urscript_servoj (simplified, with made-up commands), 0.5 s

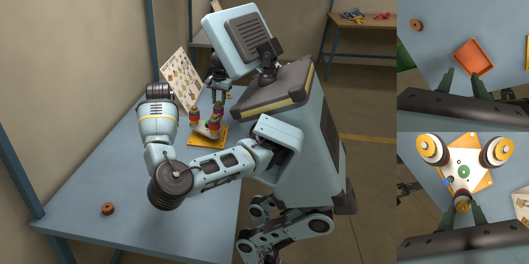R joints 137 46 -87 129 109 -95 -3, 370 -171 166, 0 0 -100, 100 -5 0, 36. L joints 134 64 -78 122 -71 108 -138, 401 300 205, 1 0 -100, -33 -94 -1, 40. Torso joints 372. Base. Camera -20 932 774, 34 -76 -56, -91 -41 -1
right: servoj([2.3900, 0.8091, -1.5112, 2.2569, 1.9086, -1.6502, -0.0520])
right: rq_move(171)
left: servoj([2.3307, 1.1215, -1.3534, 2.1246, -1.2472, 1.8778, -2.4124])
left: rq_move(162)
set_torso([0.372])
set_base([0.000, 0.000, 0.0000])

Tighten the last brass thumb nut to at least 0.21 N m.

right: servoj([2.3026, 0.8023, -1.4129, 2.2558, 1.8893, -1.7126, -1.0745])
left: servoj([2.3324, 1.1215, -1.3524, 2.1243, -1.2456, 1.8793, -2.4120])
set_torso([0.371])
set_base([0.000, 0.000, 0.0003])
